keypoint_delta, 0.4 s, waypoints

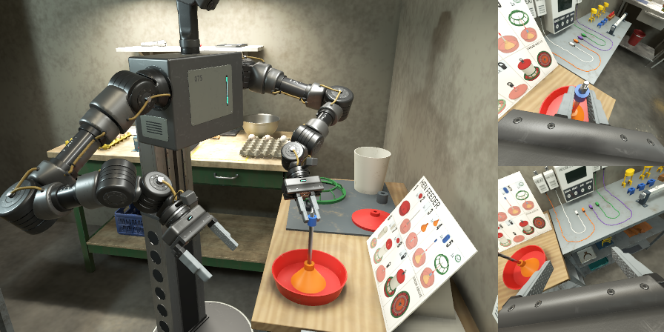R -70 465 652, 71 62 -33, -42 0 -91, 110. L 168 495 882, 18 58 -79, -98 0 -22, 24. Base. Camera 713, 0 36 93, 100 1 0

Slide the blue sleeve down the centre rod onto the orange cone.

R500500500 L500576501508501502489501498 B500500500
